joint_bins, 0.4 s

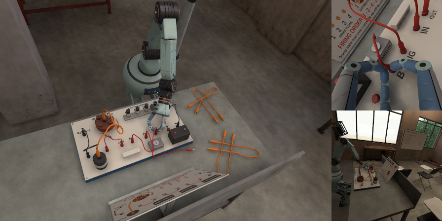R joints 11 8 133 -137 29 -51, 477 -188 58, 65 -49 -59, -71 -10 -70, 7, tips 0 -10 131, 14 8 132, -8 0 128. Torso joints 128. Base. Camera 1017 -499 1047, -52 33 -79, 42 90 10

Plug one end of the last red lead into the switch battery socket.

128 125 128 132 126 124 19 128 121 132 138 134 134 122 128 130 128 128 128 128
